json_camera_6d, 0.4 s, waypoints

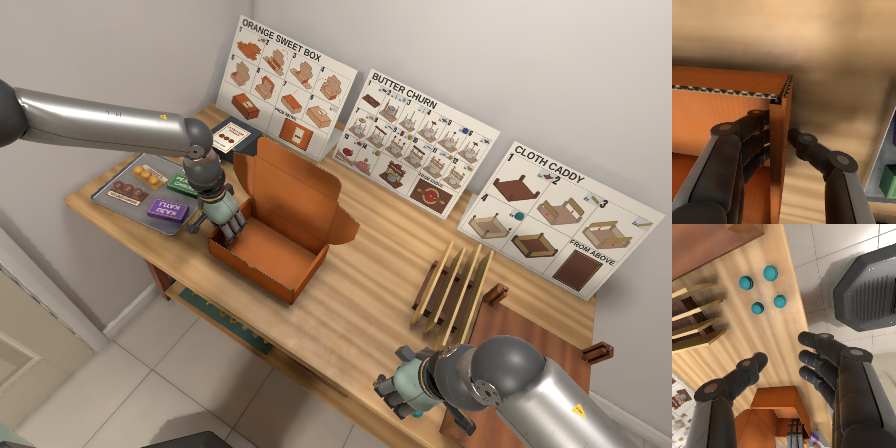R 118 281 654, -19 39 90, -70 59 -40, 35, tips 0 -28 145, 23 25 147, 0 25 146, -23 25 146. L -281 18 924, -4 58 81, -86 -44 27, 6, tips 0 12 144, 23 -12 146, 0 -12 146, -23 -11 146. Base. Camera 828, 19 -58 -79
{"right": {"position": [0.118, 0.281, 0.654], "rotation": [0.687, 0.707, -0.168, -0.702, 0.587, -0.403], "gripper": 0.035, "thumb": [0.000, -0.028, 0.145], "index": [0.023, 0.025, 0.147], "middle": [0.000, 0.025, 0.146], "ring": [-0.023, 0.025, 0.146]}, "left": {"position": [-0.281, 0.018, 0.924], "rotation": [-0.513, 0.686, -0.515, -0.857, -0.438, 0.270], "gripper": 0.006, "thumb": [0.000, 0.012, 0.144], "index": [0.023, -0.012, 0.146], "middle": [0.000, -0.012, 0.146], "ring": [-0.023, -0.011, 0.146]}, "base": [0.000, 0.000, 0.000]}

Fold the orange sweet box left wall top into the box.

{"right": {"position": [0.119, 0.280, 0.654], "rotation": [0.687, 0.706, -0.172, -0.703, 0.586, -0.403], "gripper": 0.034, "thumb": [0.000, -0.027, 0.145], "index": [0.023, 0.025, 0.147], "middle": [0.000, 0.024, 0.146], "ring": [-0.023, 0.024, 0.147]}, "left": {"position": [-0.279, 0.012, 0.916], "rotation": [-0.497, 0.642, -0.584, -0.856, -0.473, 0.208], "gripper": 0.005, "thumb": [0.000, 0.012, 0.143], "index": [0.023, -0.013, 0.146], "middle": [0.000, -0.013, 0.145], "ring": [-0.023, -0.012, 0.146]}, "base": [0.000, 0.000, 0.000]}
